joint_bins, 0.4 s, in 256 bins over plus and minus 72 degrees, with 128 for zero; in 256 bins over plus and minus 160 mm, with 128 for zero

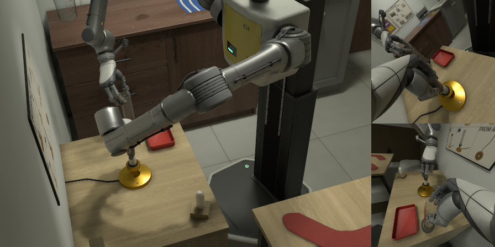R joints 118 58 -146 107 -148 -26 -78, 522 -188 188, -32 34 -88, 73 68 0, 34, tips 14 25 134, 25 75 135, 6 75 135, -11 46 61. L joints 95 37 -120 72 -16 58 70, 610 37 152, 0 1 -100, 56 83 1, 21, tips 15 -32 134, 26 -69 135, 7 -68 134, -11 -45 63. Torso joints 732. Base. Camera 984 1162 1228, -36 -68 -64, -86 50 -5

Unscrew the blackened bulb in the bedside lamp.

128 128 128 128 128 128 128 48 128 128 128 128 128 128 128 128 128 128 128 128 140 141 113 169 139 52 187 14 128 129 128 128 127 128 128 128 128 128 128 127 128 128 128 128
